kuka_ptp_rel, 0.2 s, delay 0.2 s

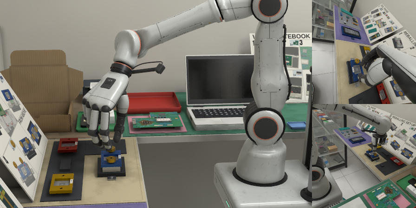R joints 12 -4 118 23 64 -101, 526 35 84, 1 -1 -100, 63 78 0, 33, tips 21 39 177, 34 94 178, 9 93 178, -14 57 94, -30 55 84. Torso joints 275. Base. Camera 550 1448 648, -10 -95 -31, -99 11 1

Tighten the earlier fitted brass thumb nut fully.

PTP_REL {A1 -0.38, A2 6.50, A3 -7.81, A4 -8.87, A5 14.27, A6 -17.68}
GRIP(33.6)
